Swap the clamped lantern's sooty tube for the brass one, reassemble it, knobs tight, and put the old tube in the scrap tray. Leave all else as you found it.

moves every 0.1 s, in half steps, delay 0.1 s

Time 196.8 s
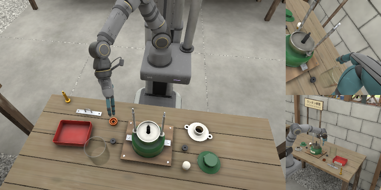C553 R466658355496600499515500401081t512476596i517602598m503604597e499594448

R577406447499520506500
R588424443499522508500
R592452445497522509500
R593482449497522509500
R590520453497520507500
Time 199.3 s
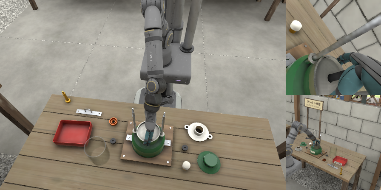C553 R502691336486599500485498401081t513480598i517599598m503597602e508599426

Rt500503502i500494504m500494503
Rt500504502i500497502m500499500
Ri501500500
Ri500494502m500497500
Rt500507502i500490503m500493501
Rt500512503i499487504m500491502
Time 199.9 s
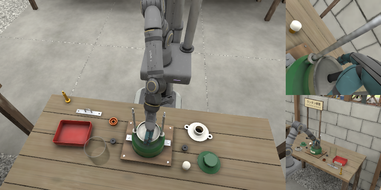C553 R502691336486599500485498401081t513483600i518595601m503593603e508599426

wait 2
R500494498
R499490496502500500500
R499488496t499509503
hold
R498496498
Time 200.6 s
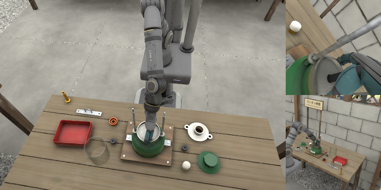C553 R503690335486599501485498401081t513484600i518594601m503593604e507599426

hold
hold
R500498500
R500492500
R500486500500500502500
R498474500
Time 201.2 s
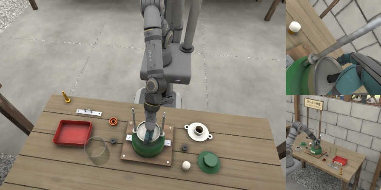C553 R502689335486599501485499401081t513484600i518594601m503593604e507599427

R500460500
R500448500
R500440500
R500436498
R498436500
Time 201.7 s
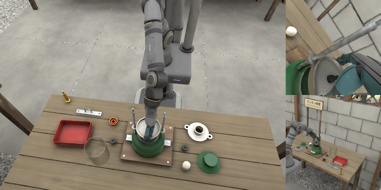C553 R502678335485599501485498401081t513484600i518594601m503593604e508596431

R498436500t498509502i500491503m501492501
R498434500
R500434500
R500434500
R500434500
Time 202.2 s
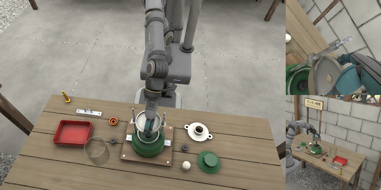C553 R502665335485599501485498401081t513485601i518594601m504593603e509594436

R498434498
R500434498
R500434498
R500434500
R500434500
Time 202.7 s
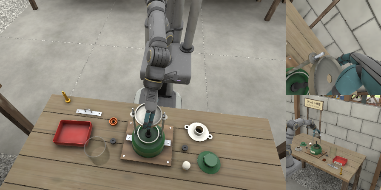C553 R502651335485599501484498401081t513485601i518594601m504593603e511593439

R500434498
R502434498
R513438494500498500500
R532448485500496500500
R561468474500492500500
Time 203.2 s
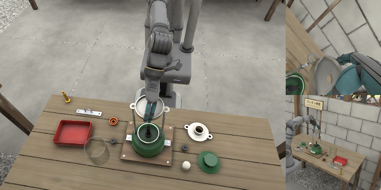C553 R505638334485599501486498401081t513485601i518594601m504593603e512593439

R589492463500488500500t498507502i498490504m501491502
R613516460500484500500e494518452
R624534462500482500500e500520447
R628546467500482500500e506522448
R629552473500482500500
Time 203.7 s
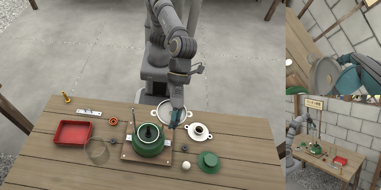C553 R527641327485599499496499400081t513484600i518594602m504593604e512596429

R628558480500484500500
R625562484500484500500
R624566490498484500500
R623570495498484498500
R620572501500484498500
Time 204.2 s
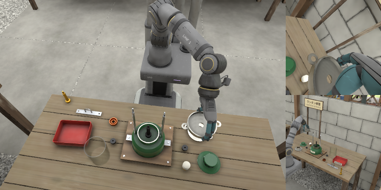C553 R554655323485599497508499400081t513484600i518594602m504593604e518602419

R618576505500486498500
R615578510500486500500
R616582514500486500500e544538461
R610584519500486500500
R609586521500486498500
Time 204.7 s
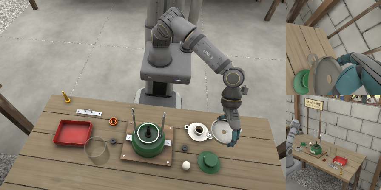C553 R579672325485599496518499402081t513484600i518594602m504593604e528609410

R603590524500488498500
R597596527500488500500
R592602528500488500500
R583608527500490500500
R571612525498492498500
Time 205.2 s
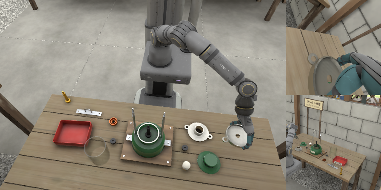C553 R600693331485599495527499404081t513484600i518594602m504593604e540620405

R556616521498492498500e546564481
R537608516e538560484
R520590509
R507562505
R500540502
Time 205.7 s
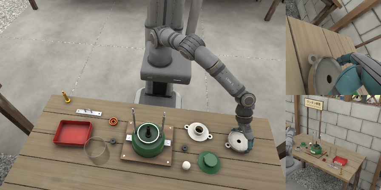C553 R609715334486599494530498405081t513484600i518594602m504593604e548631402

R498522500
hold
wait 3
R498500500t498505501i499493502m500493501
Rt500502501i500498501m500498501
Rt500499500i500501500m500501500
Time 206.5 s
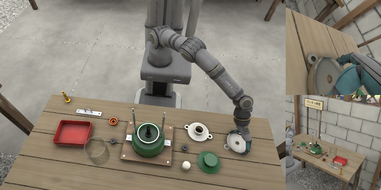C553 R609718334486599494530498405081t513484600i518594601m504593604e549633401

Rt500499499i500501499m500502499
Rt500499499i500501499m500502498
Rt498498498i500502498m500502498
Rt499496497i500506496m500507495
Rt500492494i500507495m500509494
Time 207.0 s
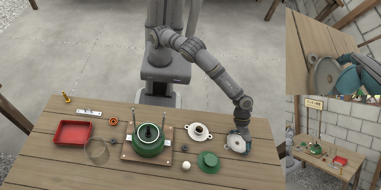C553 R609718334486599494530498405081t512481599i518598600m503596602e549633401

Rt501494496i500505496m500507495
Rt501497498
R498494500
R498476500
R498456500t500503502i500498502m500497502
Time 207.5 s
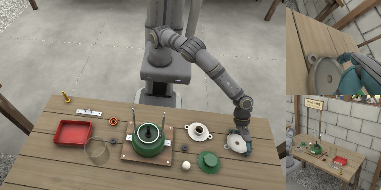C553 R609718334486599494530498405081t513475595i518603595m503604597e549632401

R496442499t500507505i500492506m500491506
R489434498t500512507i500488508m500488508
R472424490502502500500i500486508m500488507
R453414483502506498500i500485506m500487504
R431406476502508498500t500504502i500486503m500487501
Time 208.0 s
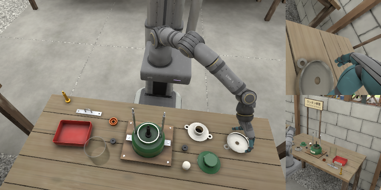C553 R606705333486599494529498404081t513486601i518591603m504591605e544624403

R419402472501510496500t500504502i500490501m500488500
R409400474502510498500t500506503i500490500m500488500e434446517
R405402475502512498500t500511502i500489500m500488500e432450521
R401404477500512498500t500510501i500489500m500488500
R398406480499512496500t500510500i500489500m500488500
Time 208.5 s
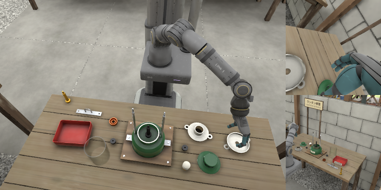C553 R589684328488599496522498403064t513496605i518572606m504572605e531612407

R394408482501512496500t500511500i500489500m500489500
R392408485501512496500t500512500i500495500m500495500
R393412489501512496500t500512500i500495500m500496500
R391414491501512496500t500511500
R388416496501512496500t499500500m500499500
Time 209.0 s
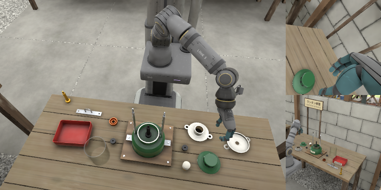C553 R567665324491600497514498401036t513512605i518561606m504560605e519604416

R387418500501514496500t500503499i500495499m500497499
R383422504501514496500t500502500i500499500m500499500e460478543
R382426509501514496500t500505500e462480542
R379432513501516496500t500505500
R377438518501516496500i500499500m500499500
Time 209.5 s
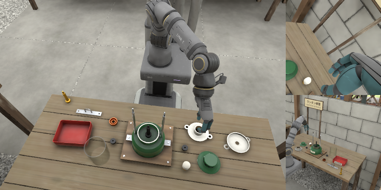C553 R542648324494600498504498400029t513517605i518558606m504558605e511599425

R374450524501516496500i500501500m499500500
R371466529501516496500m500501500
R378490534501516496500i500501500m500501500
R388516536501516496500
R406550533501514496500
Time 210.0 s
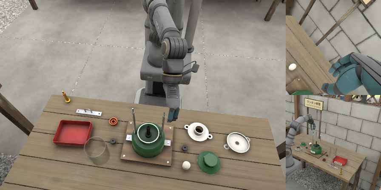C553 R516640330498600499492499400027t513520604i518559606m503559605e508595436

R422578529501510496500
R443606523502508498500e483502511
R460622516e477506496
R477628510e477512483
R489624506500502500500e479514473
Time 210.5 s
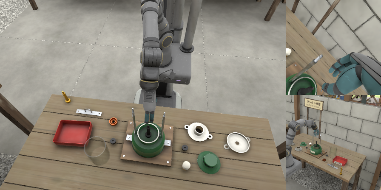C553 R502660335500600500485500401027t513520604i518559606m503559605e504595437

R498612502
R500594500
R500570500
R500546500
R500524500
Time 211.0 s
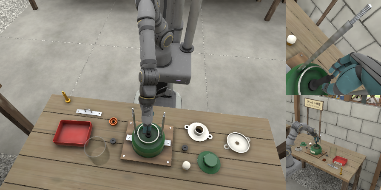C553 R502681336500600500484500401027t513520604i518559606m503559605e502598431

hold
hold
Rt500502500i500496500m500497500
Rt500508500i500494500m500492500
Rt500511500i500494500m500490500
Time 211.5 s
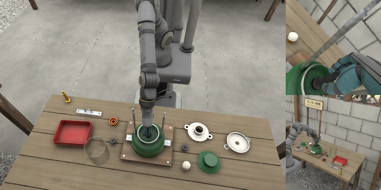C553 R502683336500600500485500401024t513521604i518557606m503558605e502598431

Rt500505500i500494500m500495500
Rt500504500i500494500m500496500
Rt500502499i500497499m500499499
Rt500506498i500496498m500498499
Rt501507498
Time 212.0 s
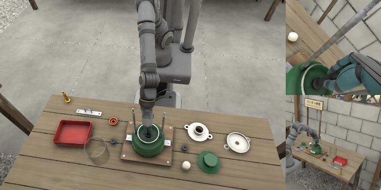C553 R502683336500600500485500401010t513527604i518551606m503549605e502598431

Rt501507498i500495498m500498499
hold
Ri499495499
Rm500498500
hold
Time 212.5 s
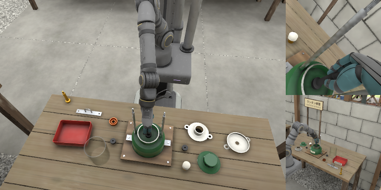C553 R502683336500600500485500401009t513529604i518551605m503549604e502598431

hold
hold
R498492500
R498482498
R498462498
R500444498
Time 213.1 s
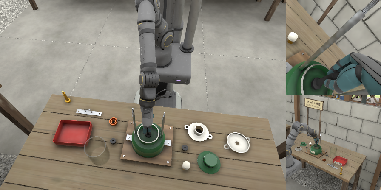C553 R502681336500600500485500401008t513529604i518551606m503549605e502597432

R500426500
R500414500
R498398500t501508498i500494498m500498499
R496382499i500493498m500497499
R492368499
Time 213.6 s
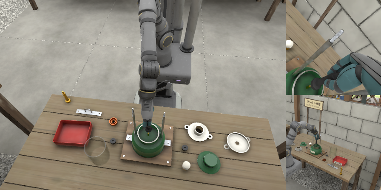C553 R502667336500600500484500401008t513529604i518551606m503549605e504595436

R490362500500498500500t501509498
R482360499e497498509
R472362500500496500500
R456378501500496498500
R441402501500494500500
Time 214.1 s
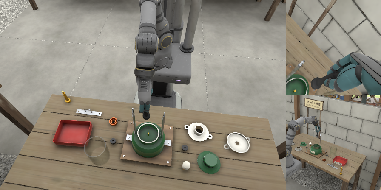C553 R498635335499600500486500401007t513529605i518550606m503548605e505594440

R430442503500492500500
R418480505500492500500
R406526509500490500500
R401560512500490500500
R401588514500490500500
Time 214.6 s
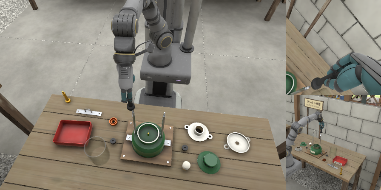C553 R482628336500600500492500400007t513529605i518550606m503548605e497597438

R407604517500490500500
R416614519500492500500e443526513
R422618520500492500500
R427620522500492500500
R430622521500492500500
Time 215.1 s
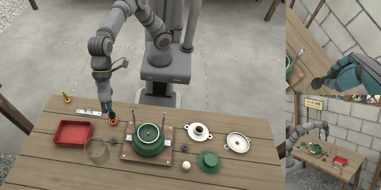C553 R463651340500600500499500400007t513529605i518550606m503548605e485603441

R435624523500494500500
R441626522500494500500
R445628521500494500500
R449630520500494500500
R454630519
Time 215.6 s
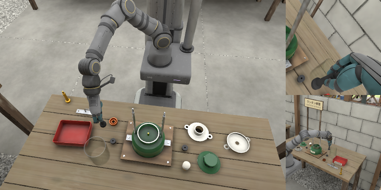C553 R450678345500600500504500400007t513529605i518550606m503548605e473613441

R462624518500496502500
R476604512
R487578506
R496550501
R498532500
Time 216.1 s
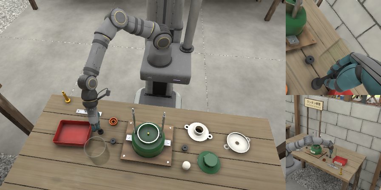C553 R444701347500600500506500400007t513529605i518550606m503548605e467623440

R500516500
R500506500
hold
hold
Rt502506498i499495498
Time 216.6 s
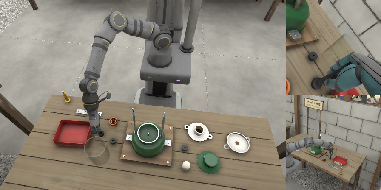C553 R443704348500600500506500400007t513529605i518550606m503548605e466624439

Rt501502499i500498499m500499499
Rt500499500i500501500m500501500
Ri500501500m500502500
Rt500498500i500502500m500503500
Rt500498500i500503500m500503500
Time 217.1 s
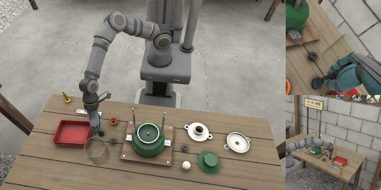C553 R443704348500600500506500400011t513527605i518552606m503549605e466624439

Rt500494500i500505500m500506500
Rt500493500i500506500m500508501
Rt500495500
hold
hold
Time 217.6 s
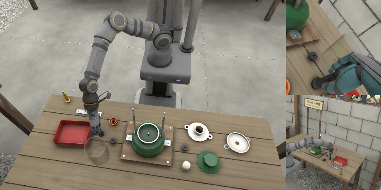C553 R443704348500600500506500400025t513520605i518559606m503558606e466624439

Ri499500500
R500496500
R500478500
R500456500
R500434500
R498426500e512474514
R489432506500504500500
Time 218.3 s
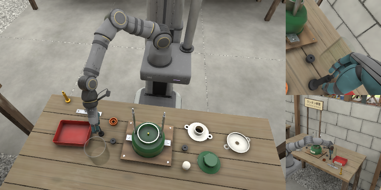C553 R443696348500600500506500400026t513520605i517559606m503558606e468620441

R474446514500508500500
R446460533500518500500
R419470549500526498500
R399478567500534498500
R393484576500536500500
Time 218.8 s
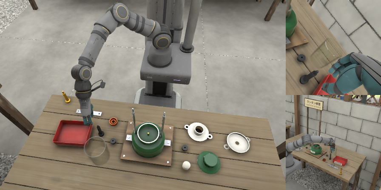C553 R434686353500600500495500400026t513520605i517559606m503558606e469617446

R392490584500538500500
R393494590500538500500
R398498595500538500500
R403502601502538502500
R409506604502538502500
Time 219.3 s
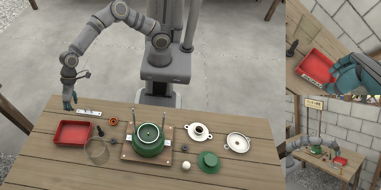C553 R411684372500600499468500405026t513520605i517559606m503558606e468616453

R413510605500538500500
R420516606500536500500
R427522601500534500500
R446528580500526502500
R464530556500518502500
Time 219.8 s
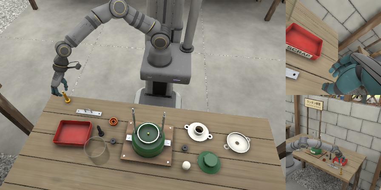C553 R393688394500600500444500417026t513520605i517559606m503558606e467618460

R482522529
R492512513502504500500
R498502502
Re499504504
hold
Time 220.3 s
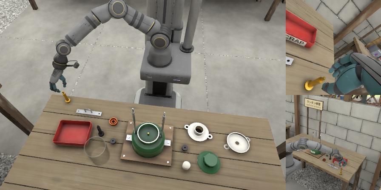C553 R390691400500600500439500421026t513520605i517559606m503558606e467619461

hold
hold
hold
R500518498
R499538496
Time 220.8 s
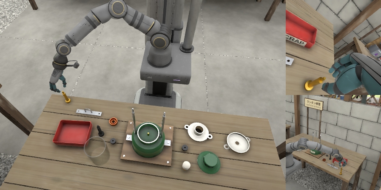C553 R390691400500600500439500421026t513520605i517559606m503558606e467619461

R499556496
R499562496
R501554496
R499538496
R500522498
